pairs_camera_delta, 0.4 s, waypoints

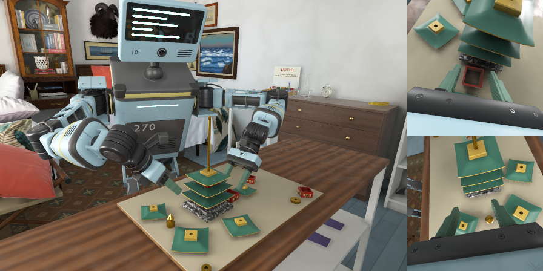R -99 143 734, 47 59 65, 68 22 -70, 65. L 95 166 873, -47 84 -26, -74 -21 64, 57. Base. Camera 477, 2 -96 -29

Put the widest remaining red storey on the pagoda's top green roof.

R: position x=+0 y=+0 z=+0 | L: position x=+0 y=+34 z=+10 | base forward=+0 left=+0 turn_left=+0.0
